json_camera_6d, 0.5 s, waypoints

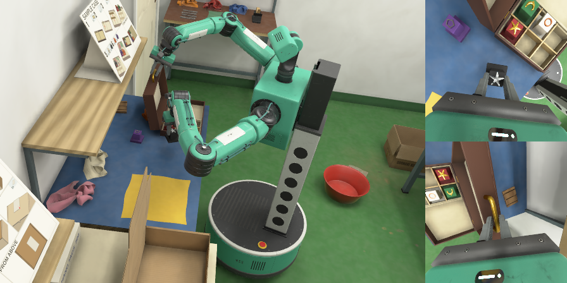R -280 -335 1983, -47 69 56, -88 -40 -24, 16. L -179 -46 1868, -21 64 74, 91 -15 38, 33. Base. Camera 2007, 13 -78 -61
{"right": {"position": [-0.280, -0.335, 1.983], "rotation": [-0.056, 0.606, -0.793, -0.883, -0.401, -0.244], "gripper": 0.016}, "left": {"position": [-0.179, -0.046, 1.868], "rotation": [-0.351, -0.757, 0.551, 0.913, -0.145, 0.382], "gripper": 0.033}, "base": [0.000, 0.000, 0.000]}

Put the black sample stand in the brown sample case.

{"right": {"position": [-0.280, -0.335, 1.983], "rotation": [-0.056, 0.606, -0.793, -0.883, -0.401, -0.244], "gripper": 0.016}, "left": {"position": [-0.141, -0.095, 1.954], "rotation": [0.036, -0.763, 0.646, 0.992, 0.106, 0.070], "gripper": 0.023}, "base": [0.000, 0.000, 0.000]}
